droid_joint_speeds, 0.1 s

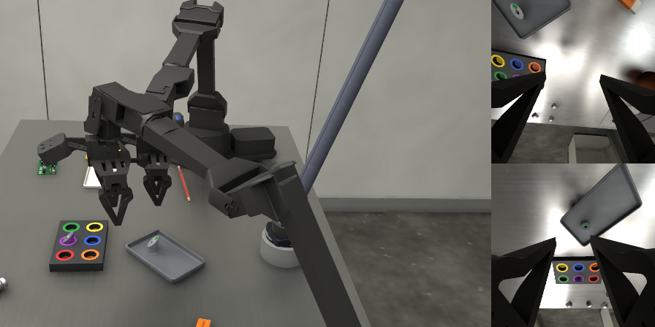R joints 63 17 88 0 75 70, 258 -84 119, 1 0 -100, 12 99 0, 42. L joints 56 36 44 -2 103 55, 353 55 181, -1 8 -100, 0 100 8, 66. Camera 422 930 742, -29 -84 -47, -96 29 8

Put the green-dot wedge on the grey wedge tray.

[0.00, -0.05, 0.04, 0.00, 0.02, 0.00, 0.37, 0.00, 0.00, 0.00, 0.00, 0.00, 0.00, 0.00]
